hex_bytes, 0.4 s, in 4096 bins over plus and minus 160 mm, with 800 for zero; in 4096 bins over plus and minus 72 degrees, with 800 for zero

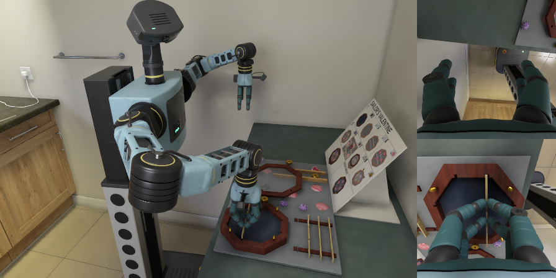R 84 601 672, 0 100 0, -96 0 27, 0, tips 19 -6 130, 19 7 131, -19 7 131, -19 -7 131. L 143 441 1249, 0 100 0, -18 0 -98, 112, tips 19 66 131, 19 -66 131, -19 -66 131, -19 66 131. Base. Camera 662, -2 44 90, 100 4 0

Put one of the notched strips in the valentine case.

80C7F9805800800800FFF800800800800800800800800800800800800804801801800800800000800800800800800800800800800800800800800800800
